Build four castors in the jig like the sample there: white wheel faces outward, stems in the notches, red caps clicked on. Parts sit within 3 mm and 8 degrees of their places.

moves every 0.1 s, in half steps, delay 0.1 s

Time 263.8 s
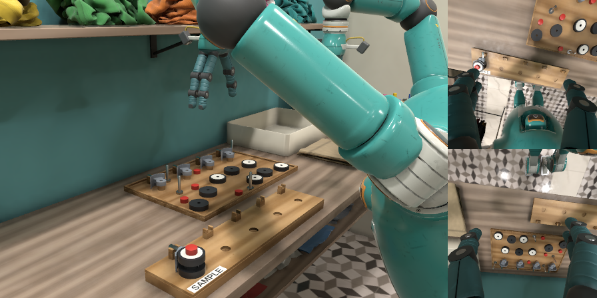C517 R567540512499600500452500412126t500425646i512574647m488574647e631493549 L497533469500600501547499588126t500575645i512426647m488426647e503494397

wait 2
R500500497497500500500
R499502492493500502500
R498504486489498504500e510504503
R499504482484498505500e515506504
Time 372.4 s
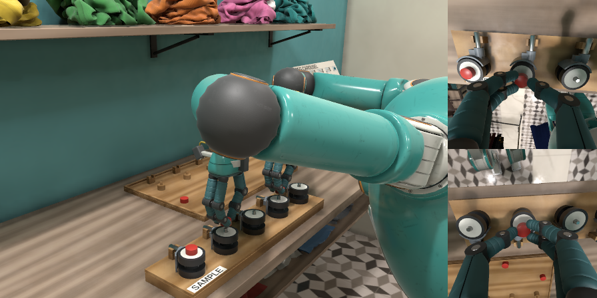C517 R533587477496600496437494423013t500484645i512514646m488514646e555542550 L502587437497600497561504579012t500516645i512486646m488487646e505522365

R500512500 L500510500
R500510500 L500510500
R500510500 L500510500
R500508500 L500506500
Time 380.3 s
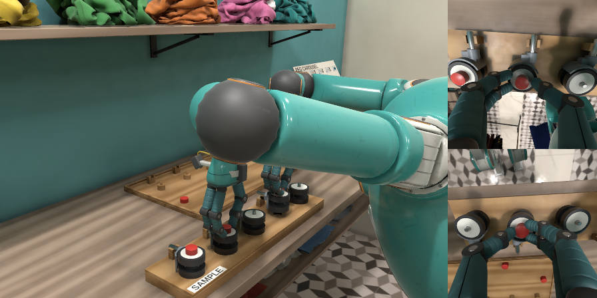C517 R532589477499600499436498423012t500482644i512512645m488511645e553543548 L501592437498600498561503580028t500522646i512477648m488477647e504523364

R500510500
R500510500
R500510500
hold
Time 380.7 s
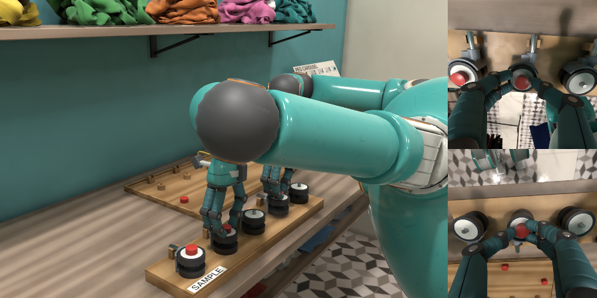C517 R532590477500600500436500423012t500482644i512512645m488511645e553543547 L501592437498600498561503580028t500522646i512477648m488477647e504523364

R500502500
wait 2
Rt500505499i500496499m500496499
Rt500500499i500499500m500499500
Rt500499500i500501500m500501500
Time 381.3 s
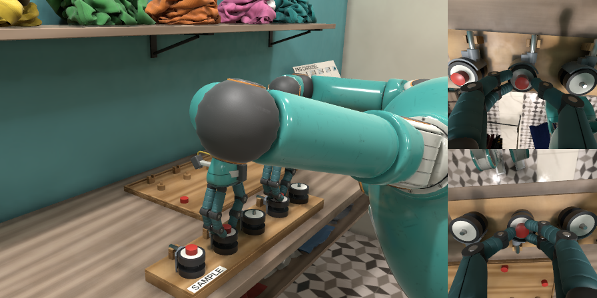C517 R532592476500600500436500423012t500482644i512512645m488511645e553544547 L501592437498600498561503580028t500522646i512477648m488477647e504523364

Rt500498500i500503500m500503500
Rt500497500i500504500m500504500
hold
Rt500499500i500503500m500503500
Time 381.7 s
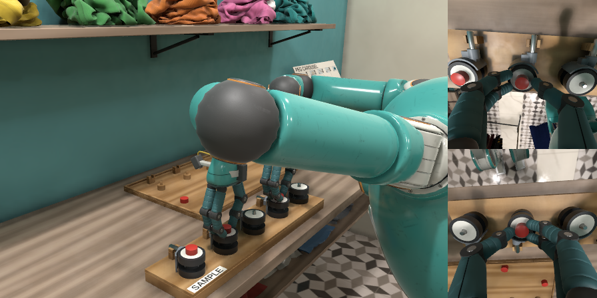C517 R532592476500600500436500423018t500479645i512515646m488514646e553544547 L501592437498600498561503580028t500522646i512477648m488477647e504523364

Ri500505500m500505500
R499492502497500500500t500500501m500505501
R502474504494500505500i500504501
R510472513494500505500
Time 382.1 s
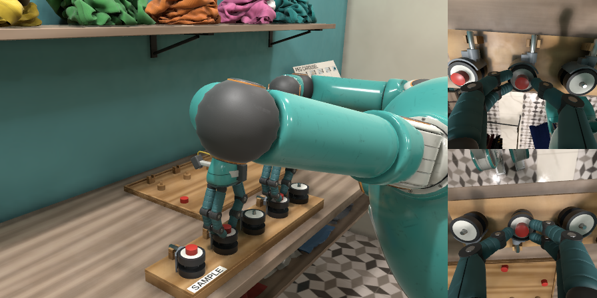C517 R532591477499600500436499423024t500478645i512519646m488519646e553544547 L501592437498600498561503580028t500522646i512477648m488477647e504523364

R519486527m500502500
R519506527t500499500i500501500
R512518514500500500500
R503524502
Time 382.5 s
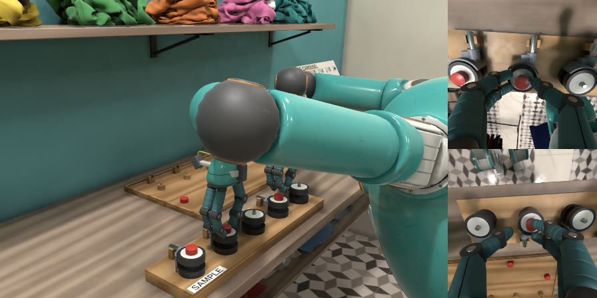C517 R536588481497600497436495423027t500477645i512521647m488522647e556543553 L501592437498600498561503580028t500522646i512477648m488477647e504523364

R498528499
R500532503
R502534504i500504502
R502534504i500505503m500504503
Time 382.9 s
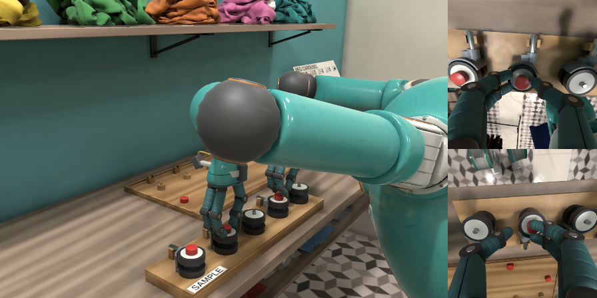C517 R536590481495600495436493423025t500477645i512519644m488519644e557544554 L501592437498600498561503580028t500522646i512477648m488477647e504523364

R502534504i500506504m500505504
R504520505i500507505m500506505
R504492505i500508505m500507505
R495480496i500507505m500507505
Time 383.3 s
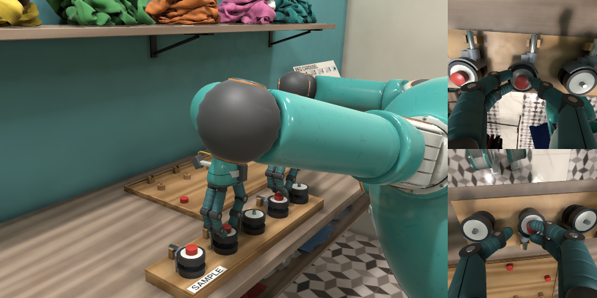C517 R536589481494600495436492423026t500477645i512519645m488520645e557545554 L501592437498600498561503580028t500522646i512477648m488477647e504523364

R482482478i500503502m500504502
R480498474i500498499m500498499
R486514482i500496498m500496498e491498483
R493522492i500497498
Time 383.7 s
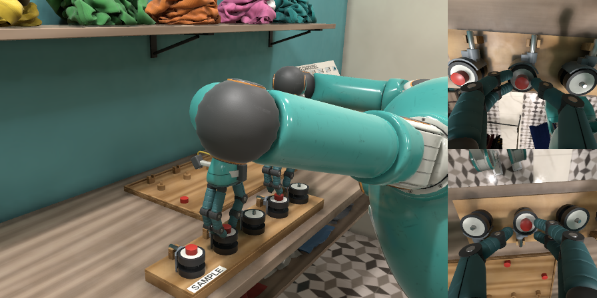C517 R533587478497600497436495423032t500477645i512525649m488525649e555543550 L501592437498600498561503580028t500522646i512477648m488477647e504523364

R498522499
R500518500m500499499
hold
hold
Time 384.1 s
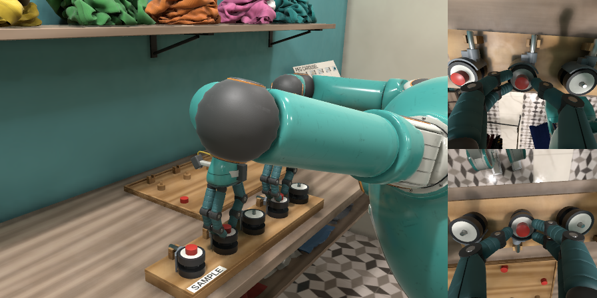C517 R532591477497600497436496423028t500477645i512522647m488522647e554544549 L501592437498600498561503579028t500522646i512477648m488477647e504523364

R500502500
hold
Rt500505500i500495500m500495500
hold
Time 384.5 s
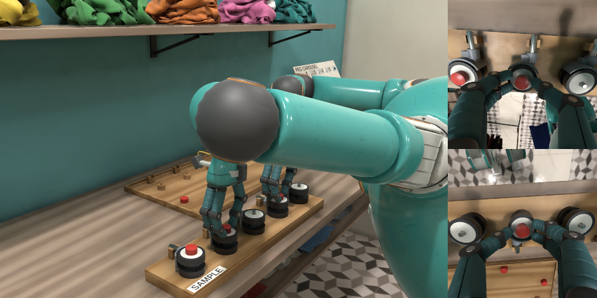C517 R532592477497600497436495423028t500477645i512522647m488522646e554544549 L501592437498600498561503580028t500522646i512477648m488477647e504523364

Rt500505500i500495500
Rt500501500i500495500m500495500
Rt500499500i500495500m500495500
Ri500495500m500501500
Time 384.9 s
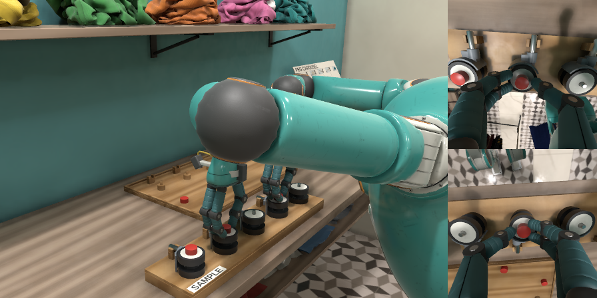C517 R533592477497600497436495423018t500480646i512516647m488516647e554544549 L501592437498600498561503580028t500522646i512477648m488477647e504523364

Ri500494500m500501500
Ri500494500m500502500
Rt500504499i500498499m500496499
Rt500509497i500496497m500493498
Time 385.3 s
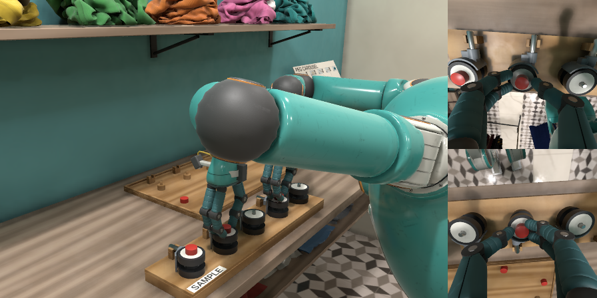C517 R532592477497600497436495423018t500479646i512512648m488517647e554544549 L501592437498600498561503580028t500522646i512477648m488477647e504523364

Rt500512496i500495496m500492497
Ri500493497m500492498
Rt500513495i500492497m500492497
Rt500514495i500491497m500491497
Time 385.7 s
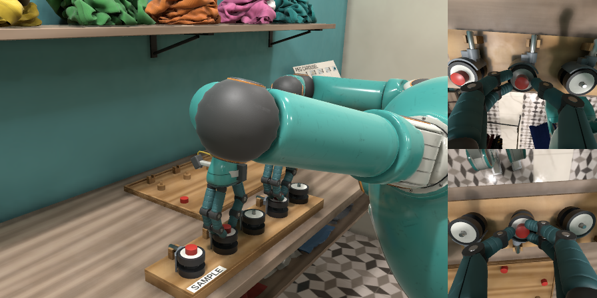C517 R533592477497600497436496423015t500480646i512512646m488514646e554544549 L501592437498600498561503580028t500522646i512477648m488477647e504523364

hold
Ri500492497
hold
Rt500512496i500494498m500493498
R498498499t500510496i500495498m500495498
R498496499
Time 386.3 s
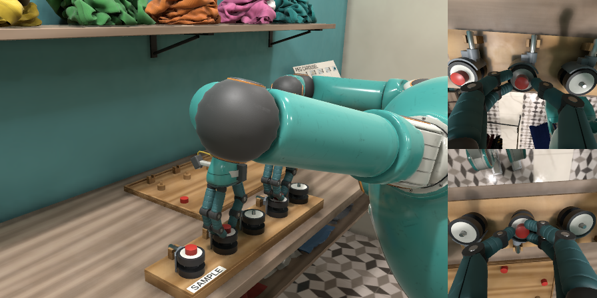C517 R533592477497600497436496423015t500480646i512511646m488513646e554544549 L501592437498600498561503580028t500522646i512477648m488477647e504523364

R500494500t500511496i500494498m500493498
Rt500513495i500493497m500492497
Rt500514495i500492497m500491497
hold
hold
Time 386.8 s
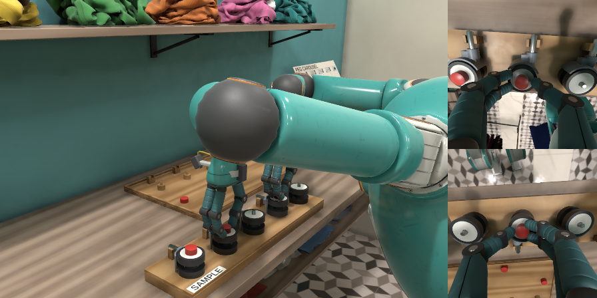C517 R533591477497600497436496423015t500480646i512511646m488514646e554544549 L501592437498600498561503580028t500522646i512477648m488477647e504523364

hold
R498502499
R498506499
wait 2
Rt500510496i500495498m500495498
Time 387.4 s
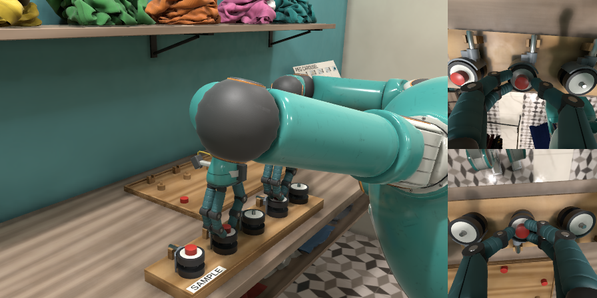C517 R532592477497600497436496423015t500480646i512511646m488513646e554544549 L501592437498600498561503580028t500522646i512477648m488477647e504523364

hold
Li500513496
Rm500494498 L502500501499502502500t500489496i500510497m500510497
Rt500512496i500493498m500493498 L502498501t500496498i500505498m500505498
Rt500513495i500492497m500492497 L500496500t500500499i500501499m500501499
Rt500514495m500491497 Lt500501500
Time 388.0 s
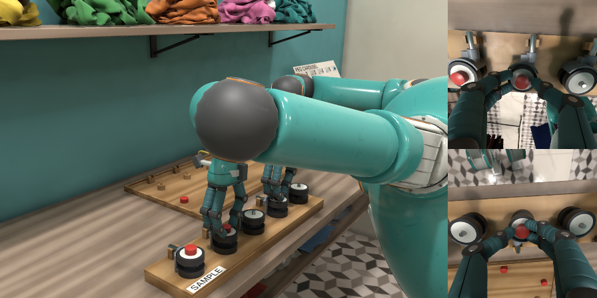C517 R532592477497600497436496423015t500480646i512511646m488514646e554544549 L501592437497600497561504579028t500523646i512477647m488477647e504523365

hold
L500500500
Rt500510496i500494497m500494498 Lt500496500i500504500m500504500
Rt500510497i500495498m500495498 Lt500495500i500505500
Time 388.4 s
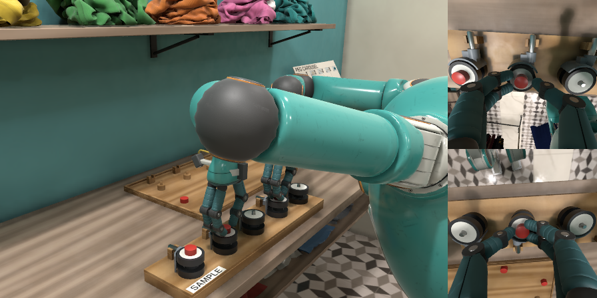C517 R532592477497600497436496423015t500480646i512511646m488513646e554544549 L501591437497600497561504579028t500524646i512478647m488478646e504522365

Lt500495500i500505500m500504500
Lt500495500i500505500m500504500
Lt500501500i500505500m500504500
Lt500501500i500502500m500501500
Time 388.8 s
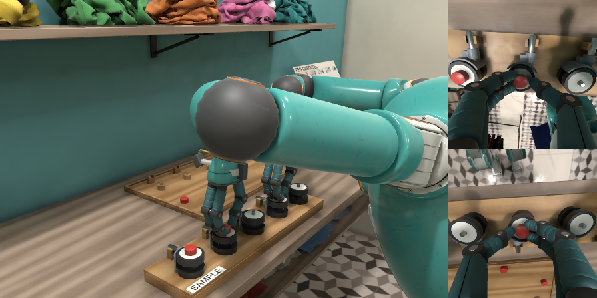C517 R532592477497600497436496423015t500480646i512511646m488513646e554544549 L501591437497600498561504579019t500519646i512483647m488482646e504522365

Lt500496498i500502499m500501499
Lt500491497i500504498m500503498
Lt500491497i500505498m500505498
L500498500t500492498i500506498m500506499
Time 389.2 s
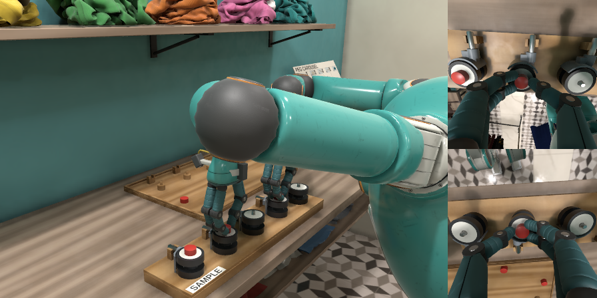C517 R532592477497600497436496423015t500480646i512511646m488513646e554544549 L501591437497600497561504579015t500517645i512486646m488484646e504523365

L500494500m500507498
Lt500492497i500507497
Lt500491497m500507498
hold
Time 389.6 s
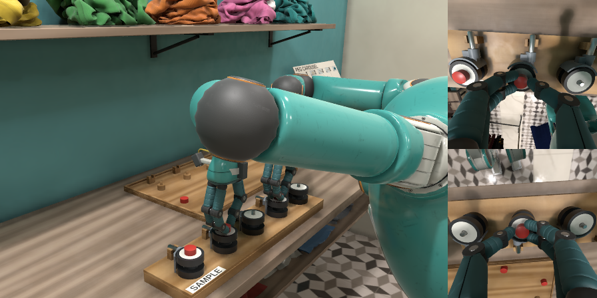C517 R532592477497600497436496423015t500480646i512511646m488513646e554544549 L501591437497600497561504579013t500516645i512486646m488485646e504522364

Li500507498
Lm500508498
L500502500m500508497
L500506500t500491496i500508497
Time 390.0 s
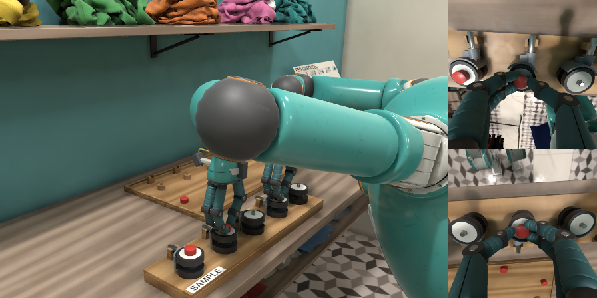C517 R532592477497600497436496423015t500480646i512511646m488513646e554544549 L501591437497600497561504579013t500515645i512486646m488485646e504522364

Lt500490496m500508497
hold
Lm500509497
Lt500490496i500508497
Rt500507498i500496499m500496499 Lt500492497i500506498m500507498
Rt500503499i500499499m500499499 Lt500497499i500502499m500502499
R500498500t500499500i500501500m500501500 L500498500t500501500i500499500m500499500
Rt500498500i500502500m500502500 Lt500502500i500498500m500498500
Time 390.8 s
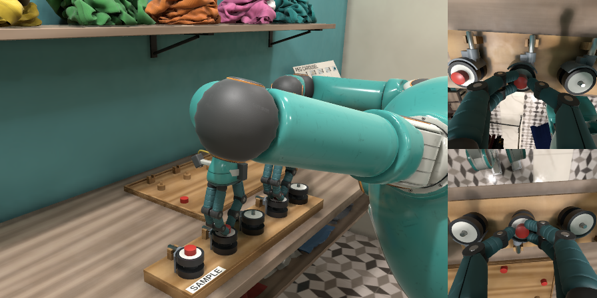C517 R532592477497600497436495423016t500480646i512511646m488514646e554544549 L501591437497600497561504579013t500515645i512486646m488485646e504523365

R499496502t500496500i500503500m500503500 L500494500t500503500i500497500m500497500
R499490502t500495500i500505500m500505500 L498484506t500504500i500496500m500496500
R499482504t500498500i500509500m500506500 L494474518t500505500i500494500m500495500
R488478521500504500500 L482478547497500500500t500504500
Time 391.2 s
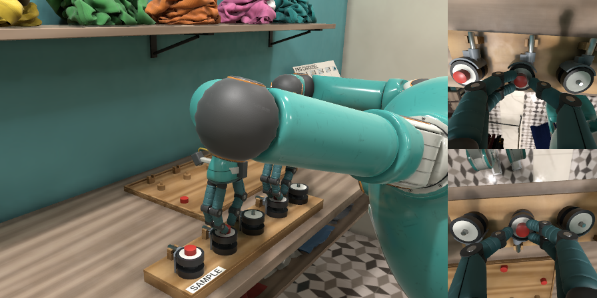C517 R532590477497600497436495423023t500476646i512515646m488517646e554544549 L501590438497600498561504579020t500519645i512483646m488481647e504522365

R475480542500508500500m500503501 L468486574t500503500i500496500e462488579
R467488556500510500500 L463496587e463488587
R465498561500512500500m500501500 L463502590e466498590
R465502561500512500500m500501500 L464506589
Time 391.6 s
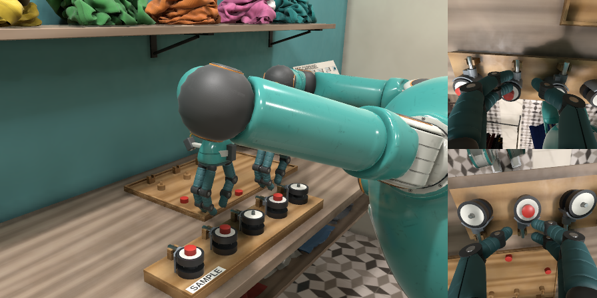C517 R529587483497600497433495425029t500476646i512522646m488521646e557542554 L496586449497600496561505579028t500523645i512478646m488478647e497520379

R463506560500512500500 L464508589
R463508560500512500500 L463512590
R465508561500514500500 L464514589
R465510561500514500500 L464518586
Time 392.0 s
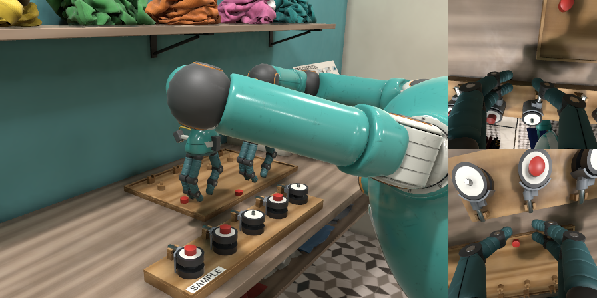C517 R520587498497600497426495433029t500476646i512522646m488522647e562543561 L488588471498600496561505579029t500523645i512477646m488477647e492522399

R465512559502512501500 L463520587e498516584
R467518556502510501500 L463522587e504516586
R473524548500510500500 L466520583
R484528528 L473518568
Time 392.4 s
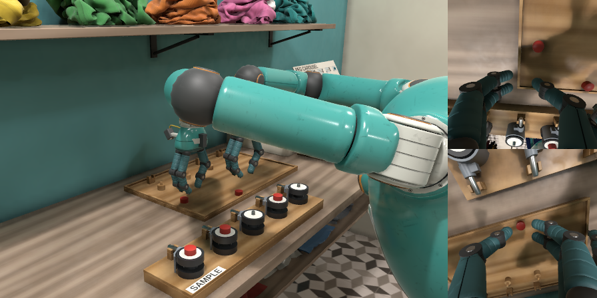C517 R513590511496600497420495440029t500476646i512522646m488522647e566545565 L480592491498600496561504579029t500523645i512477646m488477647e491526419

R494522508 L480510545
R500514500 L488506521
hold
L500500500
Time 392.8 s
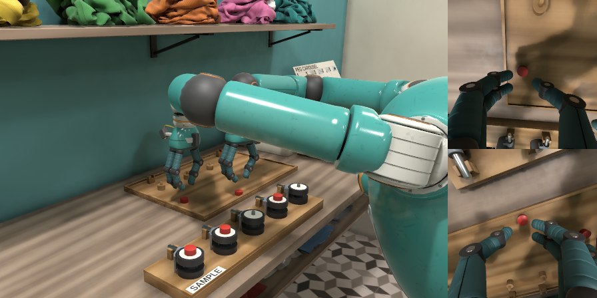C517 R511595515496600497419495442029t500476646i512522646m488522647e567547566 L475595501498600496561504579029t500523645i512477646m488477647e493530431

hold
R500502500 L500502500
R500508500 L500508500
R501518498 L500518500
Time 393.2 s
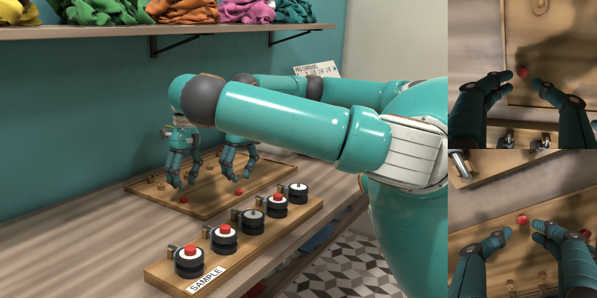C517 R511595515496600497419495442029t500476646i512522646m488522647e567547567 L475595501497600497561504579029t500523645i512477646m488477647e493530431

R500532497 L500532500
R500542497e502516501 L500542500
R500538500 L500538500
R500524500 L500526500502500501500
